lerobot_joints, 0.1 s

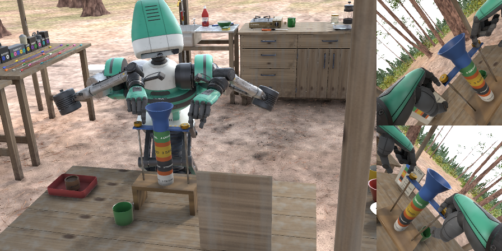R joints 95 34 -64 124 40 -92 66, 517 -8 333, 36 7 -93, 91 19 37, 28, tips 15 17 124, 15 76 126, 6 43 74, -10 40 66, -22 39 59. L joints 67 60 -30 114 74 -65 11, 571 192 333, 32 -20 -93, -78 50 -37, 28, tips 15 -17 124, 15 -75 125, 6 -43 74, -10 -40 66, -21 -39 59. Torso joints 180. Base. Camera 2027 298 921, -92 -9 -37, -7 100 -6
{"right_j1.pos": 94.8, "right_j2.pos": 33.6, "right_j3.pos": -64.2, "right_j4.pos": 124.1, "right_j5.pos": 40.3, "right_j6.pos": -92.3, "right_j7.pos": 66.0, "right_grip.pos": 29, "right_thumb_x.pos": 14.9, "right_thumb_y.pos": 16.8, "right_thumb_z.pos": 124.3, "right_index_x.pos": 14.7, "right_index_y.pos": 76.0, "right_index_z.pos": 125.5, "right_middle_x.pos": 6.4, "right_middle_y.pos": 43.3, "right_middle_z.pos": 73.8, "right_ring_x.pos": -9.8, "right_ring_y.pos": 40.0, "right_ring_z.pos": 65.9, "right_little_x.pos": -21.5, "right_little_y.pos": 39.4, "right_little_z.pos": 59.0, "left_j1.pos": 67.1, "left_j2.pos": 59.7, "left_j3.pos": -30.2, "left_j4.pos": 114.2, "left_j5.pos": 73.9, "left_j6.pos": -64.7, "left_j7.pos": 10.8, "left_grip.pos": 29, "left_thumb_x.pos": 14.6, "left_thumb_y.pos": -16.7, "left_thumb_z.pos": 124.2, "left_index_x.pos": 15.4, "left_index_y.pos": -75.3, "left_index_z.pos": 125.1, "left_middle_x.pos": 6.5, "left_middle_y.pos": -43.5, "left_middle_z.pos": 73.7, "left_ring_x.pos": -10.0, "left_ring_y.pos": -40.4, "left_ring_z.pos": 66.1, "left_little_x.pos": -21.1, "left_little_y.pos": -38.8, "left_little_z.pos": 59.2, "t1.pos": 179.7, "forward.pos": 0.0, "left.pos": 0.0, "turn_left.pos": 0.0}

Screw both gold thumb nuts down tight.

{"right_j1.pos": 94.3, "right_j2.pos": 34.1, "right_j3.pos": -63.9, "right_j4.pos": 120.5, "right_j5.pos": 40.1, "right_j6.pos": -89.0, "right_j7.pos": 63.4, "right_grip.pos": 29, "right_thumb_x.pos": 14.9, "right_thumb_y.pos": 16.7, "right_thumb_z.pos": 124.3, "right_index_x.pos": 14.7, "right_index_y.pos": 76.6, "right_index_z.pos": 125.5, "right_middle_x.pos": 6.4, "right_middle_y.pos": 44.0, "right_middle_z.pos": 73.3, "right_ring_x.pos": -9.8, "right_ring_y.pos": 39.9, "right_ring_z.pos": 65.8, "right_little_x.pos": -21.3, "right_little_y.pos": 39.4, "right_little_z.pos": 58.4, "left_j1.pos": 70.0, "left_j2.pos": 55.0, "left_j3.pos": -33.0, "left_j4.pos": 112.2, "left_j5.pos": 70.0, "left_j6.pos": -66.1, "left_j7.pos": 12.2, "left_grip.pos": 30, "left_thumb_x.pos": 14.7, "left_thumb_y.pos": -16.6, "left_thumb_z.pos": 124.2, "left_index_x.pos": 15.2, "left_index_y.pos": -76.0, "left_index_z.pos": 125.0, "left_middle_x.pos": 6.4, "left_middle_y.pos": -43.1, "left_middle_z.pos": 73.0, "left_ring_x.pos": -10.0, "left_ring_y.pos": -40.5, "left_ring_z.pos": 66.3, "left_little_x.pos": -20.8, "left_little_y.pos": -38.8, "left_little_z.pos": 59.2, "t1.pos": 179.7, "forward.pos": 0.2, "left.pos": -0.1, "turn_left.pos": 0.0}
